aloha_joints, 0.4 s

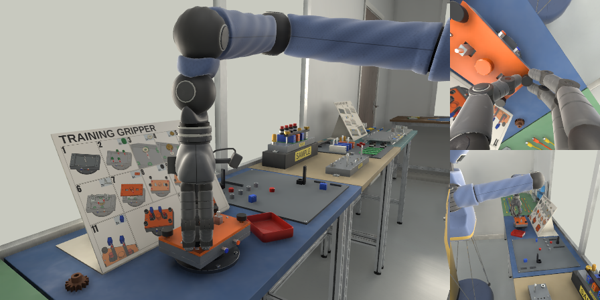R joints 101 -2 -97 106 -78 9 65, 545 253 78, -2 3 -100, -69 72 4, 10, tips 0 -17 176, 15 16 177, -15 16 177. Torso joints 663. Base. Camera 185 646 342, 59 -79 -19, -80 -60 -1
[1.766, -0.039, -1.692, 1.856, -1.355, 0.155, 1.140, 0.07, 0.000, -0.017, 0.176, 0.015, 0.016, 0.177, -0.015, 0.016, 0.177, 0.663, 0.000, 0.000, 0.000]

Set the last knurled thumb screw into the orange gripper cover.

[1.770, -0.037, -1.697, 1.876, -1.347, 0.130, 1.878, 0.00, 0.000, -0.004, 0.171, 0.015, 0.006, 0.174, -0.015, 0.005, 0.173, 0.664, 0.000, 0.000, 0.000]
